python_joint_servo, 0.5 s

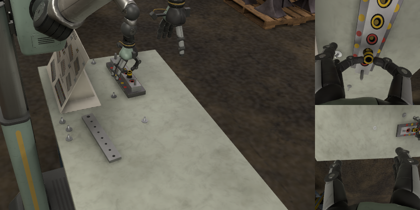R joints -36 138 48 111 -76 35 59, 487 -275 417, 0 0 -100, 0 100 0, 126, tips 0 -75 145, 23 74 147, 0 74 147, -23 74 147. L joints 85 24 -112 104 -67 -10 1, 450 92 84, 0 0 -100, 98 20 0, 19, tips 0 21 129, 23 -78 145, 0 -15 130, -23 -81 144. Torso joints 880. Base. Camera -77 -1306 1008, 36 71 -60, 91 -41 6
right.servo_j([-0.627, 2.410, 0.842, 1.937, -1.319, 0.602, 1.029])
right.gripper.move(0.126)
right.move_thumb(0.000, -0.075, 0.145)
right.move_index(0.023, 0.074, 0.147)
right.move_middle(0.000, 0.074, 0.147)
right.move_ring(-0.023, 0.074, 0.147)
left.servo_j([1.490, 0.411, -1.961, 1.812, -1.171, -0.174, 0.015])
left.gripper.move(0.019)
left.move_thumb(0.000, 0.021, 0.129)
left.move_index(0.023, -0.078, 0.145)
left.move_middle(0.000, -0.015, 0.130)
left.move_ring(-0.023, -0.081, 0.144)
torso.move(0.880)
base.move(0.000, 0.000, 0.000)

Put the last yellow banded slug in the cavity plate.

left.servo_j([1.444, 0.398, -1.982, 1.766, -1.135, -0.204, -0.019])
left.gripper.move(0.004)
left.move_thumb(0.000, 0.018, 0.128)
left.move_middle(0.000, -0.008, 0.127)
left.move_ring(-0.023, -0.080, 0.145)
base.move(0.000, 0.000, -0.001)
